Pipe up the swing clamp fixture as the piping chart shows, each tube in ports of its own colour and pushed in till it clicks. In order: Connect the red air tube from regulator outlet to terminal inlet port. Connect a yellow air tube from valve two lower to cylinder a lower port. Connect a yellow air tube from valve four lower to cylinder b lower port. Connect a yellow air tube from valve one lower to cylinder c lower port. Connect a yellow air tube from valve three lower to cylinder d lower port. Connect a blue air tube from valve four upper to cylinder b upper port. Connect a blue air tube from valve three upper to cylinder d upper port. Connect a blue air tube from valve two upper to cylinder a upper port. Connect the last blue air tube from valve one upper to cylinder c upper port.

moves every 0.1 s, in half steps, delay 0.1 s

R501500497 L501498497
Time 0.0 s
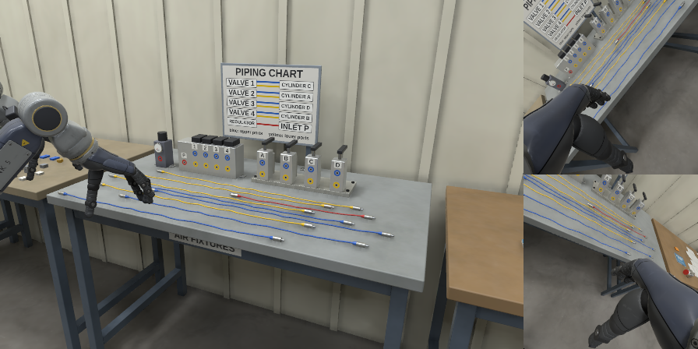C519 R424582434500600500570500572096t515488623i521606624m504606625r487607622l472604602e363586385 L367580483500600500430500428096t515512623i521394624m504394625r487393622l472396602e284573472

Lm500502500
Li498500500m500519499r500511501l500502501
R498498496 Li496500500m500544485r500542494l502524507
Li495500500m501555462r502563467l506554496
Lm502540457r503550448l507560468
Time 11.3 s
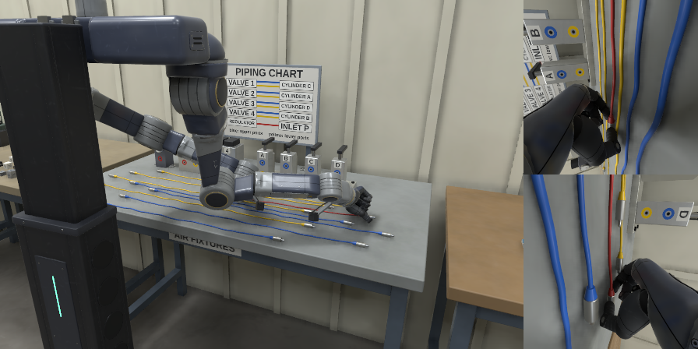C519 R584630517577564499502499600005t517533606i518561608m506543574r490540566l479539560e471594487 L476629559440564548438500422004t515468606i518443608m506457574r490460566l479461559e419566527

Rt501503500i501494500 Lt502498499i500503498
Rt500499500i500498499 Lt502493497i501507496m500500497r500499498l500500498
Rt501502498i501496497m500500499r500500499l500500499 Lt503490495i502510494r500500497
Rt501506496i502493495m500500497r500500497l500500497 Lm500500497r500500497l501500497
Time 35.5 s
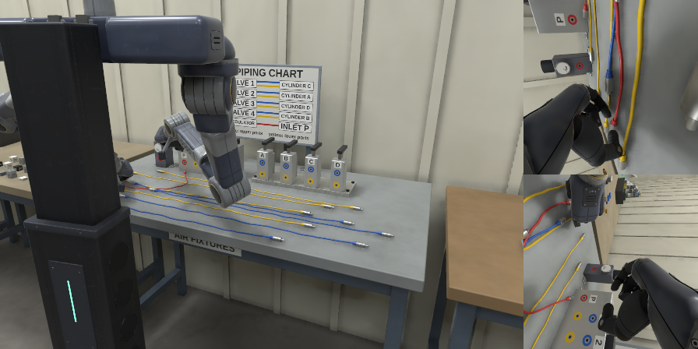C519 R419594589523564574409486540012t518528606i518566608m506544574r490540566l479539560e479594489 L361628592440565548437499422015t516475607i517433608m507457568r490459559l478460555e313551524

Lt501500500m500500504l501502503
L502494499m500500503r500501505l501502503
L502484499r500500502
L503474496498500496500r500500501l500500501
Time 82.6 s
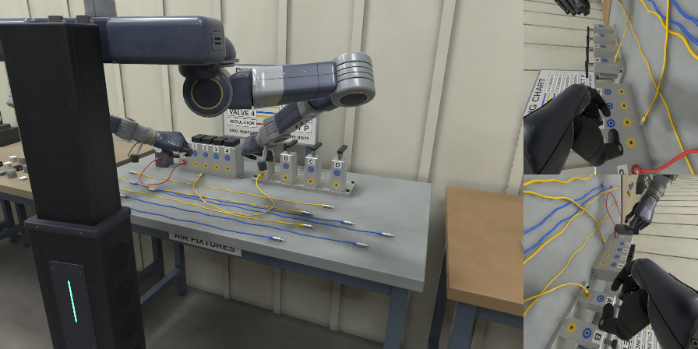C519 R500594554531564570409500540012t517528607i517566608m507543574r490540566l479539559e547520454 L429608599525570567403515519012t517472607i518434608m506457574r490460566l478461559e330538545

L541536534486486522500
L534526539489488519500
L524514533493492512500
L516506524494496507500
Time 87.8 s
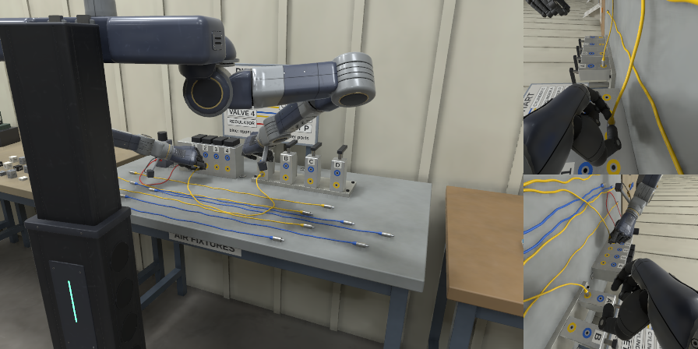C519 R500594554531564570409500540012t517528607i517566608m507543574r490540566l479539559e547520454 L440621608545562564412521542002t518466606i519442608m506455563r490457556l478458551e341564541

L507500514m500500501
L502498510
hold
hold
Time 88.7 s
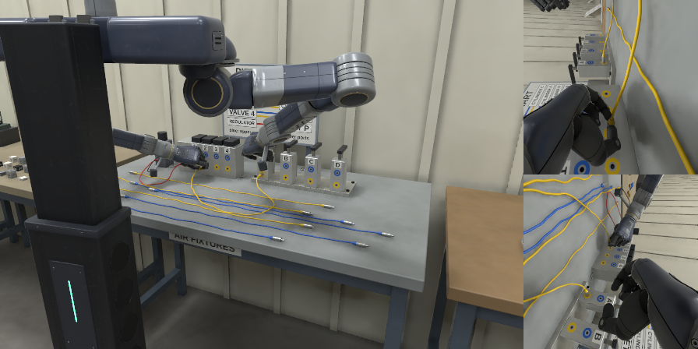C519 R500594554531564570409500540012t517528607i517566608m507543574r490540566l479539559e547520454 L442621611545563564412521542002t517466606i518442608m506455564r490457556l478458552e344564543

L503498505
L503498505
L503498505
L501498506
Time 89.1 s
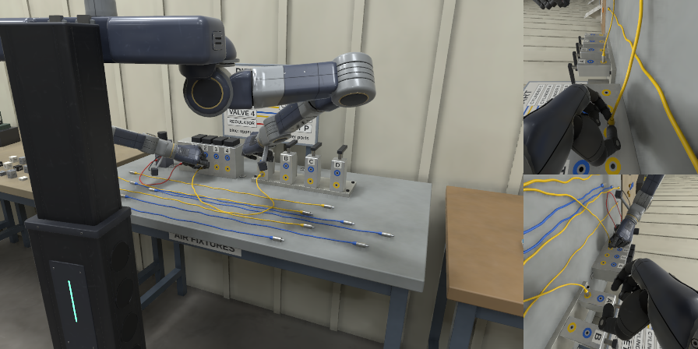C519 R500594554531564570409500540012t517528607i517566608m507543574r490540566l479539559e547520454 L443621612545563563412521542002t517466606i518443608m506455564r490457556l479458552e346563544

hold
Lt501495498i501506497
Lt501494497i501506496m500500499l500500499
Lt501492497i501507496
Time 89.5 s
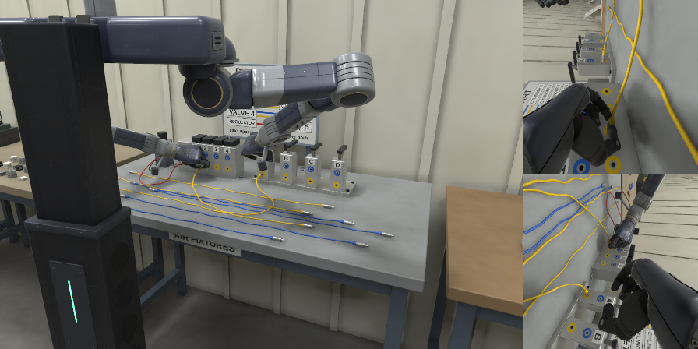C519 R500594554531564570409500540012t517528607i517566608m507543574r490540566l479539559e547520454 L443621613545563563412521542002t517466607i518443608m506455564r490457556l478458552e346563544

Lt501490495i502510495
L500500500t502483490i503515490m500501501r500500501l500500501
L501500502t503478487i505519487
L503498505i504519486m501500500r500499500
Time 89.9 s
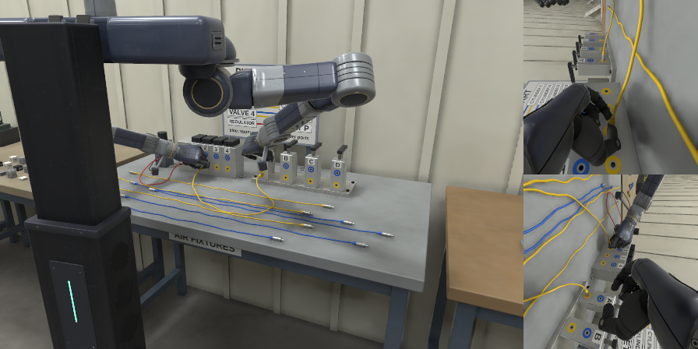C519 R500594554531564570409500540012t517528607i517566608m507543574r490540566l479539559e547520454 L443621613545563563412521542002t518466606i519443608m506456564r490458557l478458552e347563544

L502498508i504520486m500499499l500500499
L501500511t503478486
L502500514
hold
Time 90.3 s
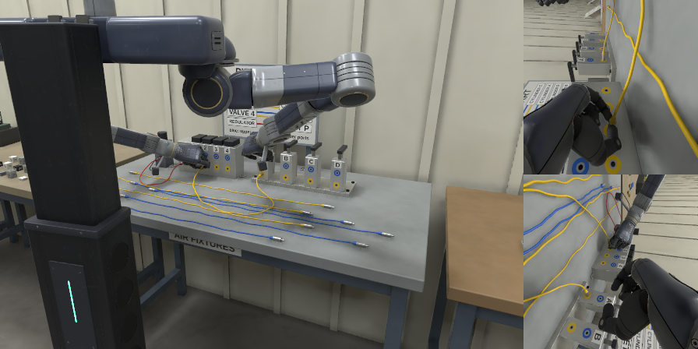C519 R500594554531564570409500540012t517528607i517566608m507543574r490540566l479539559e547520454 L443621614546563563412521543002t519466607i519443608m506455563r490457556l478458551e348563545

Lt501483490i503515490
Lt500494497i501506497
Lt500501500i500499500
L500500504t499502500i500498500
L499500498t499504501i499496500
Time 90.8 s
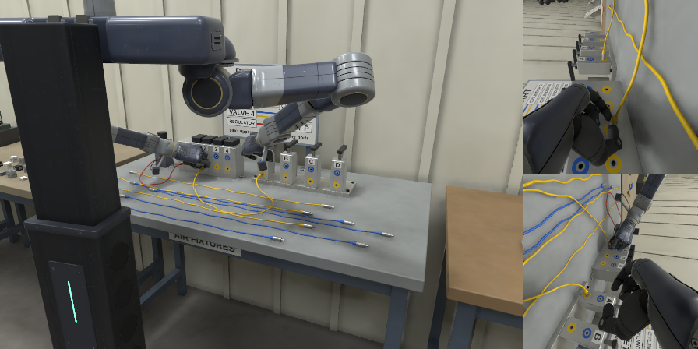C519 R500594554531564570409500540012t517528607i517566608m507543574r490540566l479539559e547520454 L443621615545563563412521542003t519466606i519443608m506455563r490457556l478458551e349563545

L498500492i500497500
L494498487t500504500i500495500m500500501r500501501l500500501
L485500474500498500500t500501499i500496500m500501505r500502504l501501504
L479502466502496499500t499500499i499497500m500502507r500503506l500501503
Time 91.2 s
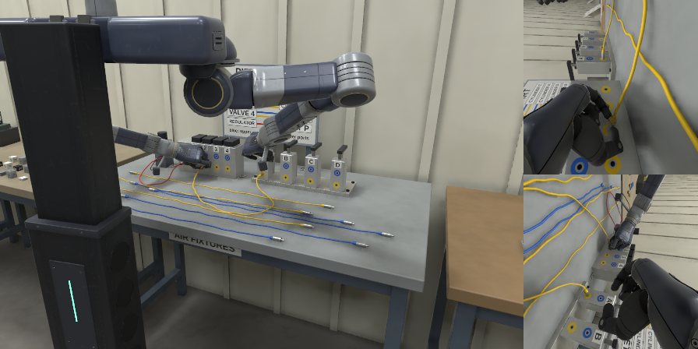C519 R500594554531565570409500540012t517528607i517566608m507543574r490540566l479539559e547520454 L443621613545563563412521542010t519471607i519438608m506455563r490457557l478459551e345563543

L483502475502496499500t499499500i499499500m500502508r500501504l501502505
Lm500500506r500500504l500500503
L499500498m500500504l500500503
Ll500500502
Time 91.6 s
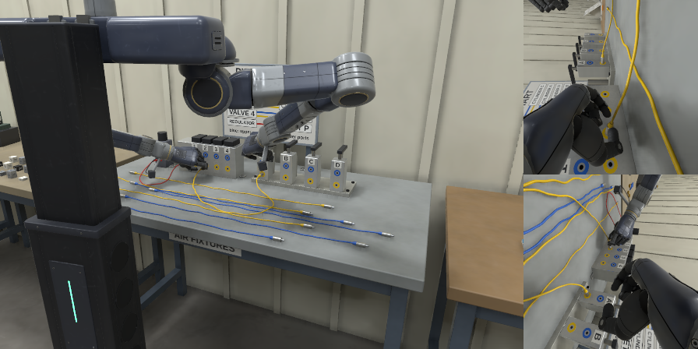C519 R500594554531564570409500540012t517528607i517566608m507543574r490540566l479539559e547520454 L440622609544563565411521540009t518470606i518436608m506457573r490459563l478460557e342564541

Lr500500502
hold
L499498494t500495500i501505500r500501502l501501501
L500498487
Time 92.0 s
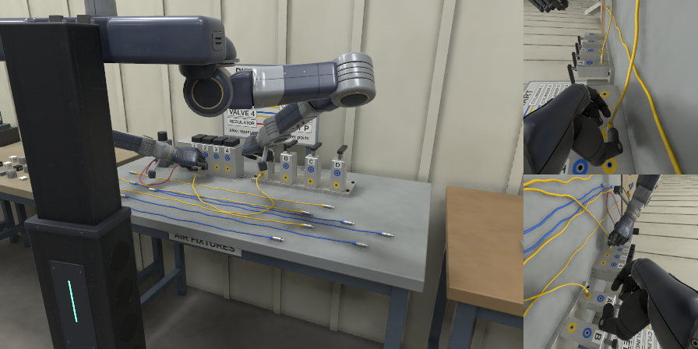C519 R500594554531564570409500540012t517528607i517566608m507543574r490540566l479539559e547520454 L440622609544563564411521540008t518469606i518437608m506457574r490459566l478461559e342564541

L499498485i501505500
L500498491t500498500i500505500
Li500505500
Lt500498500i500505500
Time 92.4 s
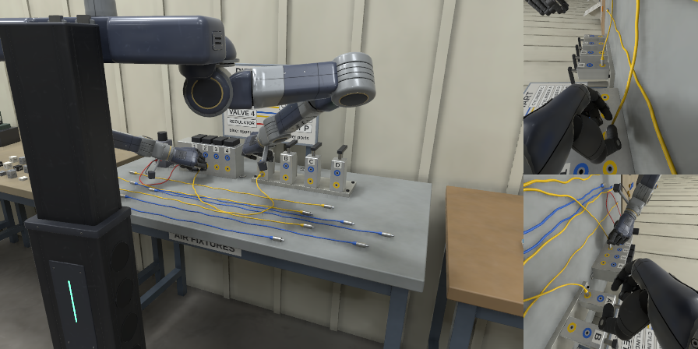C519 R500594554531564570409500540012t517528607i517566608m507543574r490540566l479539559e547520454 L440622607544563564411521540000t518465607i518443608m506457574r490460566l479461559e341564541

L501498502t500498500i501505500
L501498506t500497500i501504500
L502496508t500497500i501505499
L502494510t500496500i501505499
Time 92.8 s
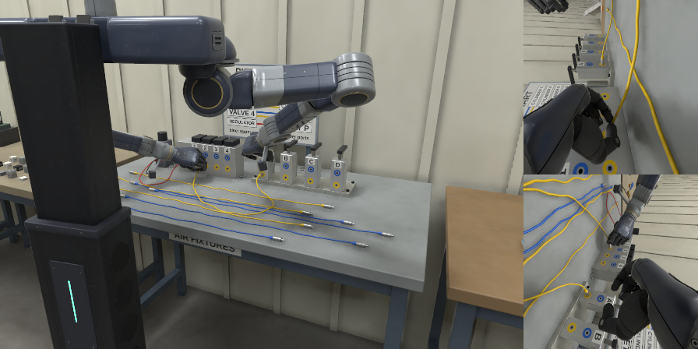C519 R500594554531564570409500540012t517528607i517566608m507543574r490540566l479539559e547520454 L441622608544563564411521540000t518463607i520448608m506457574r490460566l479461559e342564541

L502494513t499496500
L500496518t499496498i500504497r500500499
L501498520t501488493i502512492m500500497r500500497l500499498
L501498521t502481487i504518486l501500497
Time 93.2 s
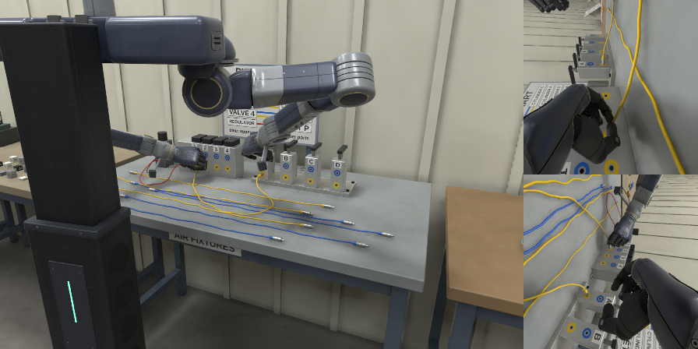C519 R499594554531564570409500540012t517528607i517566608m507543574r490540566l479539559e547520454 L441621609544563564411521541000t518462606i519449607m506457573r490460565l479461559e343564542

L503498521t503479487i505519486m500500497r500500497l501500497
L505496515m500500497r500500497l501500498
L503496516m500500497r500500497l500500498
L502498519m500500497r500500497l500500498
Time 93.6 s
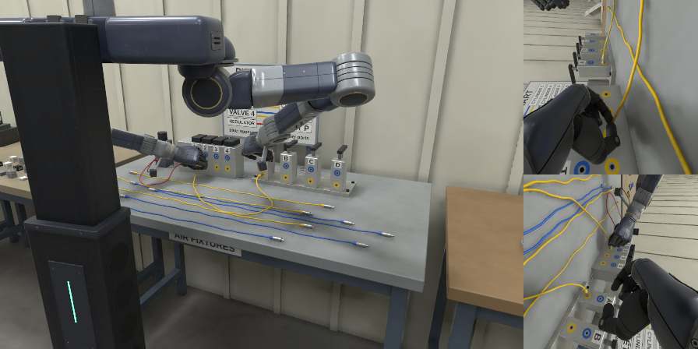C519 R499594554531564570409500540012t517528607i517566608m507543574r490540566l479539559e547520454 L441621610544563564411521541000t518462605i519449607m506457569r491460561l479461555e344564542

L502498519m500500497r500500497l500500498
Lm500500497l500499498
Lm500500497r500499497l500499498
Lm500500497
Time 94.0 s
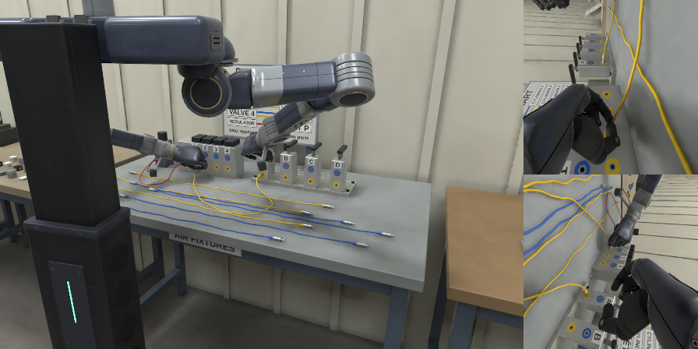C519 R499594554531564570409500540012t517528607i517566608m507543574r490540566l479539559e547520454 L441621610544563564411521541000t518462605i519449607m506456565r491460558l479460553e344564542

Lm500499498l500499499
R501502502 Lt502482489i504516488m500499500r499500500
L501498517t500492497i501504495m500501503r499501502l500500502
L502498513t500504501i499490500m500501507r500500505l501501505
L499496507t499509501i498486501m500500505r500500505l500501504
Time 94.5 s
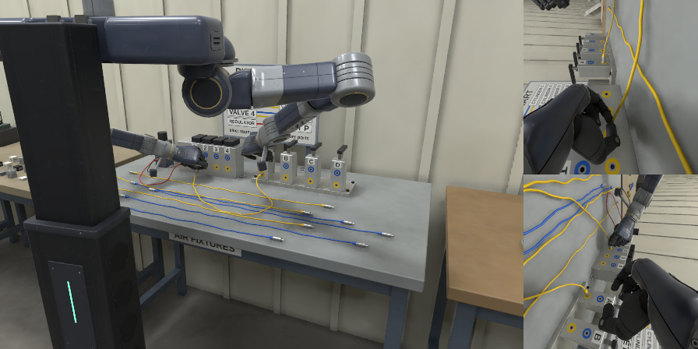C519 R500594554531564570409500540012t517528607i517566608m507543574r490540566l479539559e547521454 L441621610544563564411521541000t519461604i519446605m507457567r490460559l479460554e344564542

L498490496t499511502i498485502m500500503r500500503
L494484487t497513504i499492501m500500502r500500502l500500502
R502498495500504500500 L485476478500496500500t499506502i500498501m500500505r500500502
R506502493501510502500e501498502 L474470477499490498500t499501500i500501500r500500502l500500502
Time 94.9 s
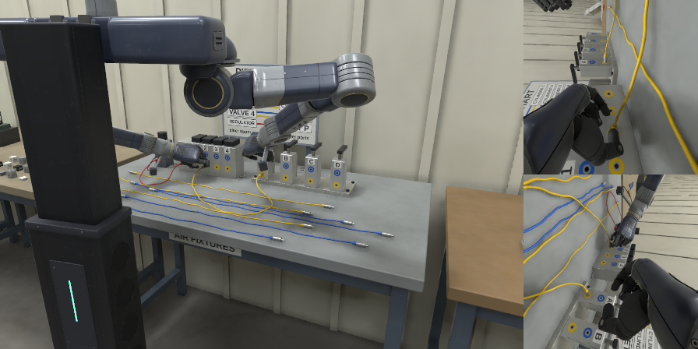C519 R500595554531565570409500542012t517528607i517566608m507543574r490540566l479539559e547521454 L440618609543563565410521539014t517474607i517433608m507457572r490460563l479460557e340562542

R514506491501516502500e501506497 L465472477499484498500t500498499r500500502l500500502
R521510492502524504500 L457478479497478499500r500500502
R527514492500530504500 L451486481496472497500t500499500
R533518491501534506500 L448492485498468496500l501501501
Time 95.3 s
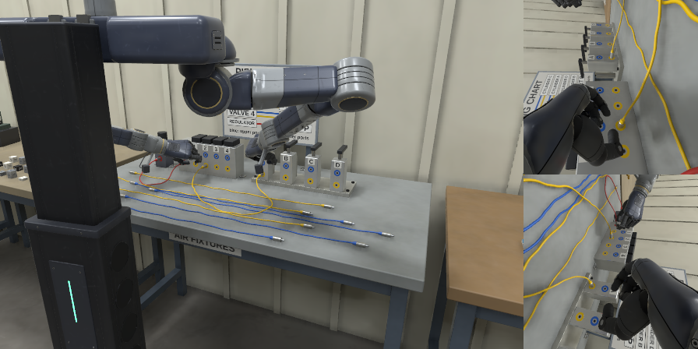C519 R505597552541565564417497556012t517528607i517566608m507543574r490540566l479539559e547524452 L431613605533563570405523523012t517472606i517434608m507457574r490460566l478460559e329558537

R537518489501536506500 L446494488496466497500
R542516486500536504500 L441496497496464497500
R548516484500536504500 L437498508497464499500
R551518482500536504500 L435498518496466500500
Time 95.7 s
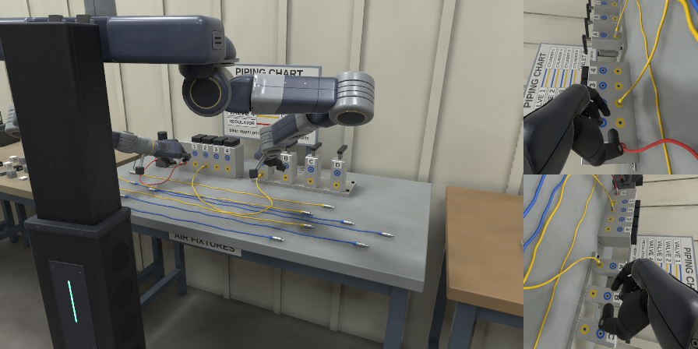C519 R515601549554567551436493577012t517528607i517566608m507543574r490540566l479539559e547531448 L417613605514565575403525497012t517472606i517434608m507457574r490460566l479461560e321558530

R555518480500536504500 L432498524496466502500
R557516480500536504500e497516488 L431498526496464502500
R557516480498538505500e498512496 L433498527495464503500
R556516482497536504500 L435500527493466503500
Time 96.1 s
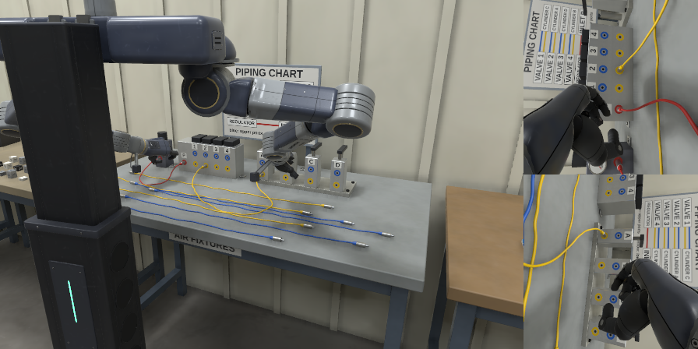C519 R528605545563570534460492591012t517528607i517566608m507543574r490540566l479539559e546536445 L402613611493567574407523471012t517472606i517434608m507457574r490460566l479461560e318555528

R552516484498536505500 L439500525493466503500
R551516482498536505500 L440498522490466502500
R550518483496536506500 L441498521488466503500e502460523
R548518484496536506500 L441498521489468505500e508462525
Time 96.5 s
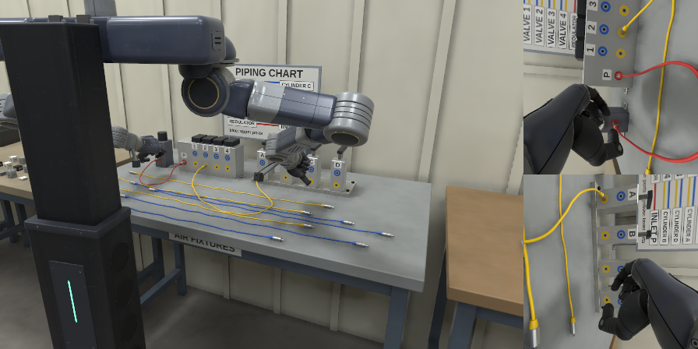C519 R540609540566573515487492599012t517528607i517566608m507543574r490540566l479539559e545540444 L387613616474572564418518446012t517472606i517434608m507457574r490460566l479461560e317548531

R544516486496536506500 L446500517489468505500e509468523
R540516487496536506500 L450502515488466503500e513476523
R535516490496536506500 L456506510488466503500e518482525
R530516493494534507500 L461508506486468502500
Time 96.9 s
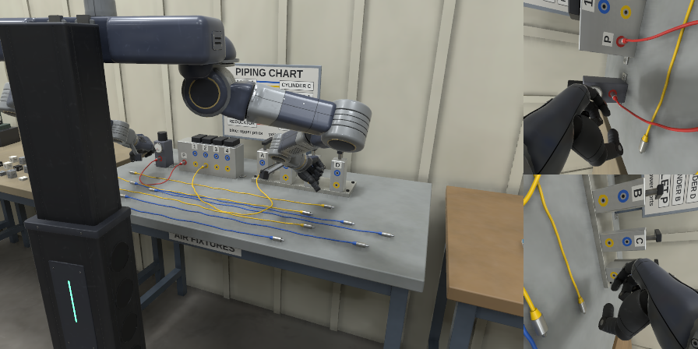C519 R549614537564577494515495599012t517528607i517566608m507543574r490540566l479539559e545544448 L376614619458576549433510426012t517472606i517434608m507457574r490460566l479461560e320543536

R524516495494532507500 L468510502486470502500
R518514496496530506500 L475510499487472502500
R513510496498524505500e499512525 L481508498490478502500
R510506498499514503500 L486506498494486501500
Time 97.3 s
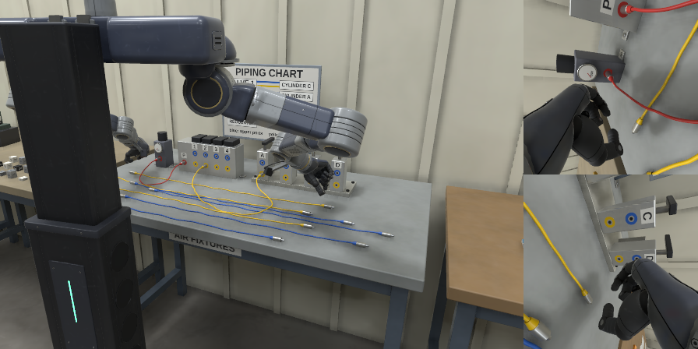C519 R553617536556580479536500593012t517528607i517566608m507543574r490540566l479539559e544548453 L370617619448580531450501414012t517472606i517434608m507457574r490460566l479461560e323542540

R505500497500508500500 L493502499496492502500
L496500497
L499498498500500500500
R499500498
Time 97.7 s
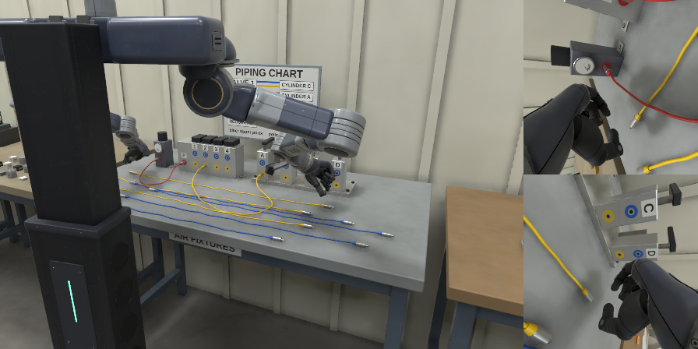C519 R554617536555580477539500592012t517528607i517566608m507543574r490540566l479539559e544549454 L369617619447580528453500412012t517472606i517434608m507457574r490460566l479461560e324542540

hold
hold
R502506499498500496500 L499508498503498505500
R502516499496500491500 L499518498505494511500
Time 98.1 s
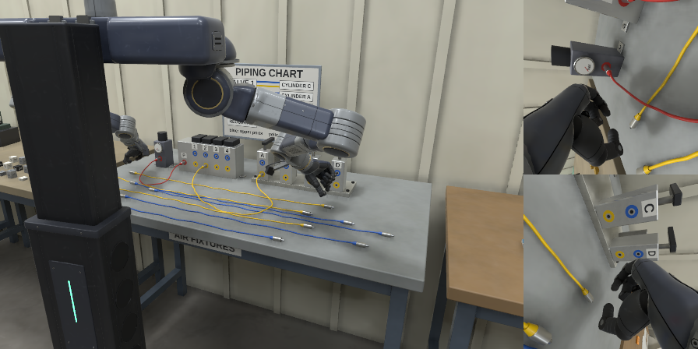C519 R554618536556579476539500592012t517528607i517566608m507543574r490540566l479539559e544549455 L368618619445579528453500412012t517472606i517434608m507457574r490460566l479461560e325543540

R502528499492500484500 L499530498507490514500
R502536499491498480500 L499538498511488519500
R501536497491498480500 L501538497511490519500
R501532497494500483500 L500534496509494518500e540526514
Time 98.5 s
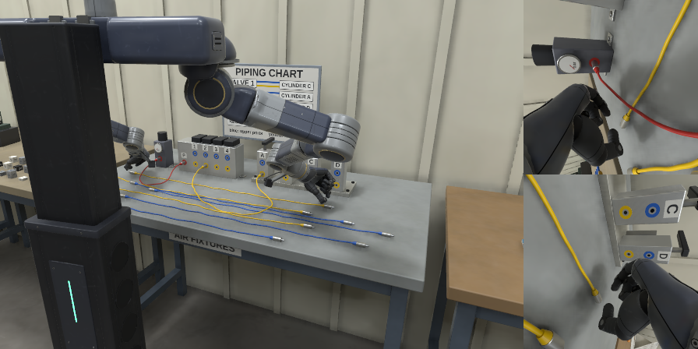C519 R555625536566569472539501592012t517528607i517566608m507543574r490540566l479539559e542554461 L368625619434569529460500408012t517472606i517434608m507457574r490460566l479461560e332550543

R499526498497500488500 L498526496506498513500e529516510
R499520498497500493500 L499520498
R499512498 L499512498501500502500
R499506498 L499506498
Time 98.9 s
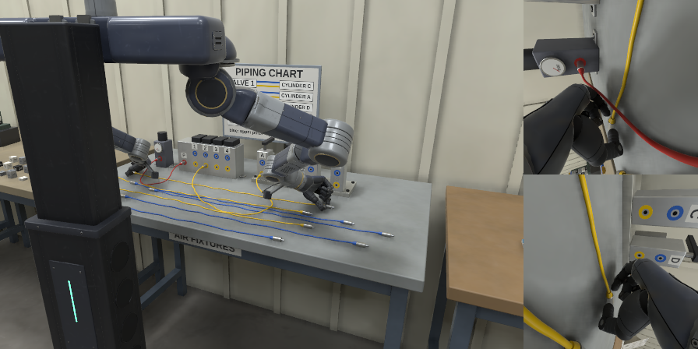C519 R556629536570564470539501592012t517528607i517566608m507543574r490540566l479539559e540557464 L368630619429564530461500408012t517472606i517434608m507457574r490460566l479461560e337553544

hold
L499502498
R497502499t501503500i501496500 Lt501496500i501504500
Rt501504500i501495500 Li501505500
Ri501495500 Lt501496500
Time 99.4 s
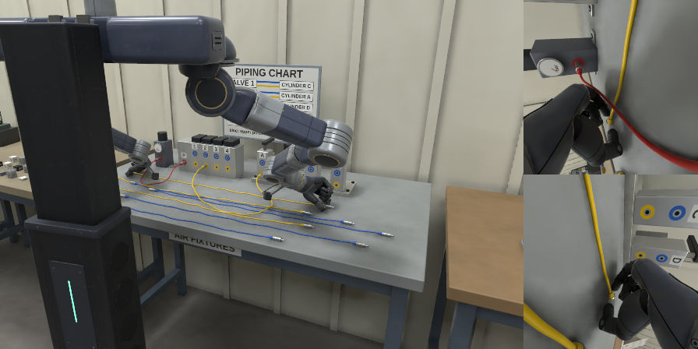C519 R556630536570564470539500592010t517529606i518565608m507543574r490540566l479539559e540558464 L368630619429564530461500408009t517470606i518435608m507457574r490460566l479461560e337553544

R498502496t500503500i500495500 Li500505500
Ri500495500 Lt500498500i500505500
Rt500502500i500495500 Lt500498500
Rt501502500i501495500 Lt500497500i500505500
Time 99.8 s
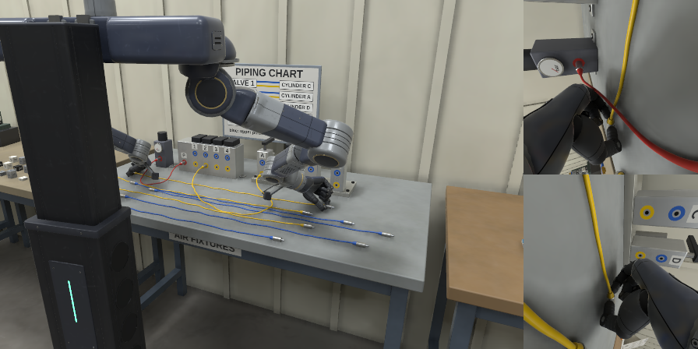C519 R555630536570564470539500592004t517533606i518560608m507543574r490540566l479539559e540558464 L368630619429564530461500408004t517467606i518440608m507457574r490460566l479461560e337553545

Rt501503500i501495500 L498502496t500501500i500501500
Rt501501498i501497498 Lt501498499i501504499m500500499r500500499l500500499
Rt501505496i501495496m500500497r500500497l500500497 Lt501494497i501507496m500500497r500500497l500500497
Rt501508495i502492495l501500497 Lt502491496i502510495l501500497
